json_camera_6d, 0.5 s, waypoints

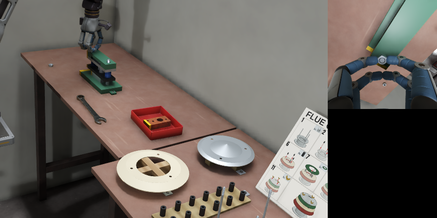R -312 -250 1905, -11 88 46, -36 39 -85, 14, tips 18 -15 130, 18 15 131, -18 7 128, -18 -7 128. Camera 1650, 10 -89 -45
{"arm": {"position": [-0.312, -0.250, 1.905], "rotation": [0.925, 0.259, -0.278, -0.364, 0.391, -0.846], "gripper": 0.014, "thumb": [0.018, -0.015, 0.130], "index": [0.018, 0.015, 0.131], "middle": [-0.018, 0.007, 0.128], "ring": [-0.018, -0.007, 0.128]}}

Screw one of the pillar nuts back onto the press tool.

{"arm": {"position": [-0.313, -0.246, 1.897], "rotation": [0.987, 0.041, 0.155, 0.118, 0.464, -0.878], "gripper": 0.020, "thumb": [0.019, -0.019, 0.130], "index": [0.018, 0.019, 0.131], "middle": [-0.018, 0.011, 0.127], "ring": [-0.018, -0.011, 0.127]}}
